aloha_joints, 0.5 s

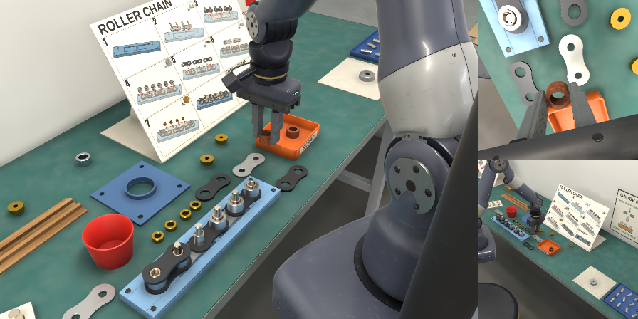R joints 1 34 104 1 43 65, 439 -1 87, -1 1 -100, 91 41 -1, 28. Torso joints 505. Base. Camera -181 417 593, 69 -40 -61, -50 -87 0
[0.010, 0.590, 1.815, 0.014, 0.747, 1.128, 0.25, 0.505, 0.000, 0.000, 0.000]

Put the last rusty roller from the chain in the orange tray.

[0.182, 0.731, 1.627, 0.001, 0.793, 0.964, 0.16, 0.505, 0.000, 0.000, 0.000]
